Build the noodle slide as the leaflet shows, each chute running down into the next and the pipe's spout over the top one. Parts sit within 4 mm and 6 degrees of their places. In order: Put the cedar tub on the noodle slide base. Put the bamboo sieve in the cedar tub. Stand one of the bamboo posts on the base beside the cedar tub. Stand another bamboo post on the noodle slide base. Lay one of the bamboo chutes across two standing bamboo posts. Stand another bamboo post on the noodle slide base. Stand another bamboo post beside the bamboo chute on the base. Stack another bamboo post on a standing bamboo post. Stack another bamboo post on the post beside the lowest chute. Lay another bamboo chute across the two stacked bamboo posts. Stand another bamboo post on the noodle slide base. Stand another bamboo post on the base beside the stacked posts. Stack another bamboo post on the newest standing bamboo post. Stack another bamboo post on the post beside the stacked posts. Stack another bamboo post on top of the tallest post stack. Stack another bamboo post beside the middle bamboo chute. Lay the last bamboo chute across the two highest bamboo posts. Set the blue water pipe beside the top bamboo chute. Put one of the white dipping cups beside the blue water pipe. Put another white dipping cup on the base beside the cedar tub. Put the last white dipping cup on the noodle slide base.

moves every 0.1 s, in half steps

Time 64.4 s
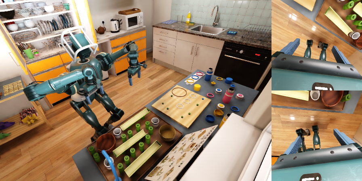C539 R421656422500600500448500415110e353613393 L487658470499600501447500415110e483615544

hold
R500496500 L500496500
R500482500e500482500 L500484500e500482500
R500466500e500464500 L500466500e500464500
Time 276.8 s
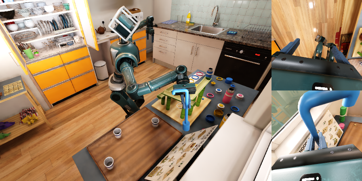C539 R555634368495544410402513512015e488635411 L532635635499600500536500407110e479614677

R567472571502482500500e554490513
R571466581502480502500e560484517
R571462587500478504500e566488523
R571464587500478502500e566480525
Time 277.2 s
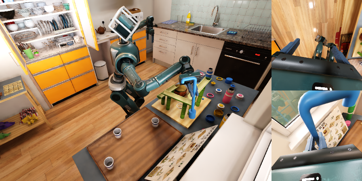C539 R571627386508545411401511497015e501633415 L532636635499600500536500407110e479614677

R571466587500480500500e558466527 Le500500500
R571464587500480498500e554458529 Le500500500
R569466589500478498500e552460531
R569468589500478500500e554456537
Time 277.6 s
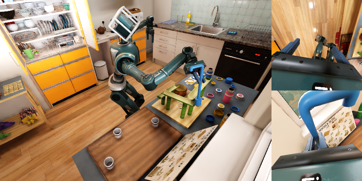C539 R586620404521544413402511482015e513626421 L532636635499600500536500407110e479614677

R571472593500478502500e548448539
R571478593500478502500e545446543
R569482595500478504500e545446549
R569486595500478508500e543444555
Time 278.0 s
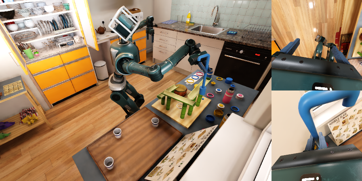C539 R600615424533545417406509467015e523615430 L532636635499600500536500407110e479614677

R571486595498478510500e541440563
R571486595498478510500e539440570
R569486595498478510500e537448574
R569486595498478508500e537466576
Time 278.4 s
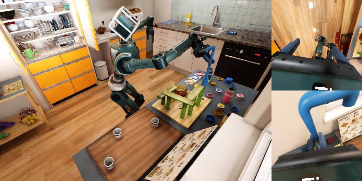C539 R615612444542547422412502453015e531603445 L532636635499600500536500407110e479614677

R573486593500478504500
R575488593500478502500
R575486593500476500500
R571490587500478498500
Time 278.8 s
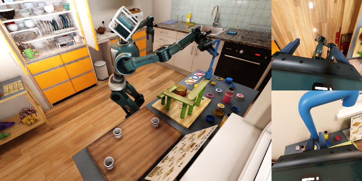C539 R630609463553548430420499440015e539600462 L532636635499600500536500407110e479614677

R565504577500482498500
R551526559500486500500
R534554536500490500500
R518580516500494500500
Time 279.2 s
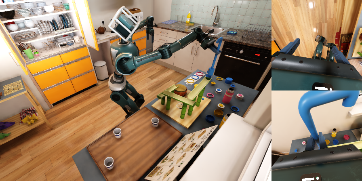C539 R641614476560547436427500432015e544603475 L532636635499600500536500407110e479614677

R508600504
R502610500
R500614500
R500614500
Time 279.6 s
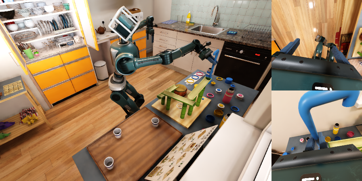C539 R642636477561547436428500431015e546613470 L532636635499600500536500407110e479614677

R500614500500500500500
R500614500
R500612500
R500602500
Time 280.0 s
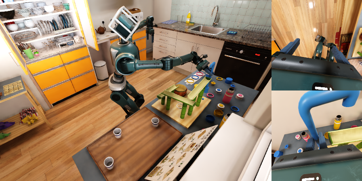C539 R642657477561547436428500431015e547624469 L532636635499600500536500407110e479614677

R500582500
R500556500
R500528500
hold
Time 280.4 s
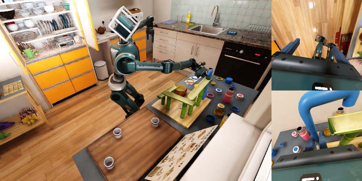C539 R642673477561547437428500431015e548630471 L532636635499600500536500407110e479614677

hold
R498506498
R498514494
R500520494
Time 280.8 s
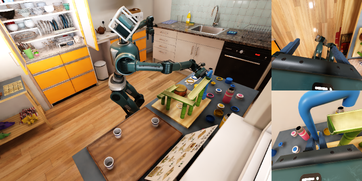C539 R642675476561547437428500431015e547631470 L532636635499600500536500407110e479614677

R500518498
R500516502
R500514502
R500514500
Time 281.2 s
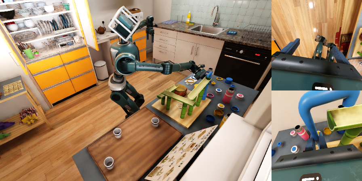C539 R642678476561547437428500431015e548632471 L532636635499600500536500407110e479614677

R500516500
R500514500
hold
hold
R500518498
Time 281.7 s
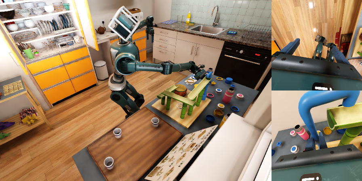C539 R642679476561547436428500431015e548633471 L531636635499600500536500407110e479614677

R500524498
R500526498
R500524500
R500528500
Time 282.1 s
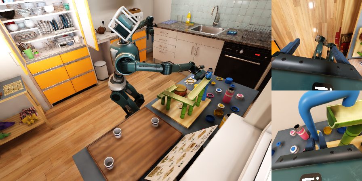C539 R642680476561547436428500431015e548634472 L531636635500600500536500407110e479614677

R500532498
hold
hold
R498524498
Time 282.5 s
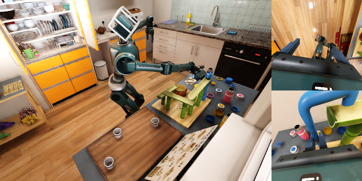C539 R642680476562546436428500431015e548634472 L531636635500600499536500407110e479614677

R498518498502500504500
R500516498
hold
R498516500
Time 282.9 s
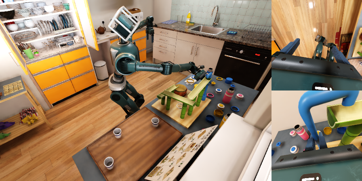C539 R642680476562546436428500431015e548634472 L531636635499600500536500407110e479614677

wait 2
R498510500
R498504500
R500498500
R500496500
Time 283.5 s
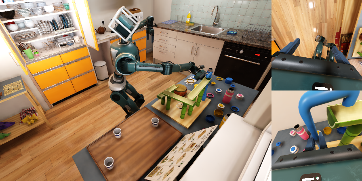C539 R642680476561547436428500431015e548633471 L532636635499600500536500407110e479614677

hold
R498494500
hold
hold
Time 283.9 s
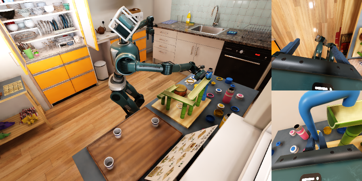C539 R642680476561547436428500431015e548633471 L532635635499600500536500407110e479614677

R498498500
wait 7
R500498500500500500511
hold
hold
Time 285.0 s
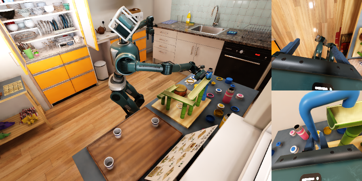C539 R642679476561547436428500431024e548633471 L532636635499600500536500407110e479614677

hold
hold
R492498508
R484486518
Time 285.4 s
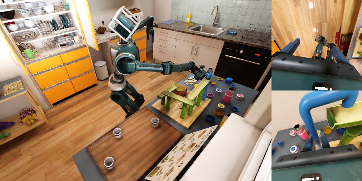C539 R642679476561547436428500431026e547633471 L532636635499600500536500407110e479614677

R478480524
R476480526
R476482524
R476480524
